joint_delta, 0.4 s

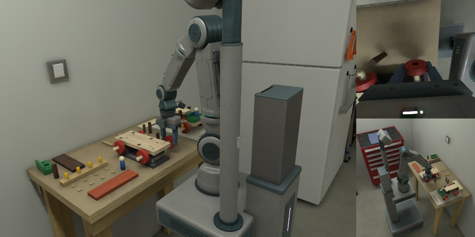R joints -13 1 -27 139 1 40 -104, 350 -66 58, 0 0 -100, -100 0 0, 56. Torso joints 456. Base. Camera -415 743 575, 62 -71 -35, -76 -64 -5

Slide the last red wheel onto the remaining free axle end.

R490496511503497501523490
